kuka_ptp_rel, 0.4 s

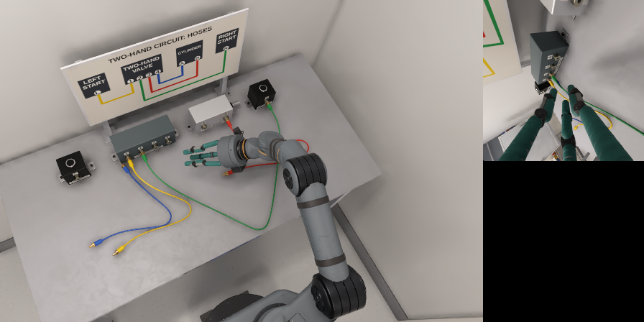R joints 78 -69 66 79 -80 -56 -57, 657 -26 113, 45 67 -59, 7 -68 -73, 28. Torso joints 816. Camera 175 185 1326, 30 -27 -91, -46 -88 11

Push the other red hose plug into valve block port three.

PTP_REL {A1 -2.86, A2 10.22, A3 1.62, A4 -7.06, A5 -13.11, A6 -11.00, A7 -1.75}
